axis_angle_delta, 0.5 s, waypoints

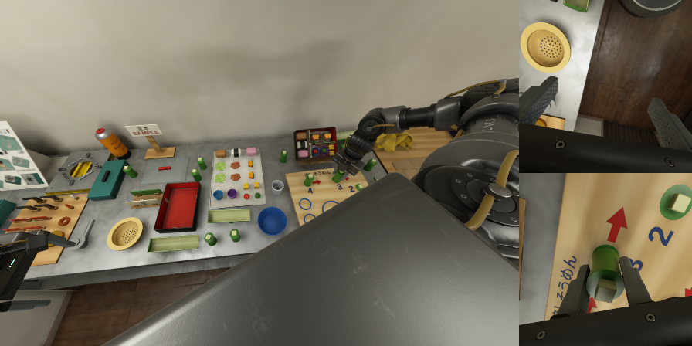R 324 -565 62, 0 0 -100, -99 -17 0, 35. L 381 360 252, 0 0 -100, -94 35 0, 110. Base. Camera 114 -34 712, 50 -28 -82, -49 -87 0

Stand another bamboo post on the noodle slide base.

right position: -0.1 0.0 -1.0; gripper: 2.4
left position: 0.0 0.0 0.0
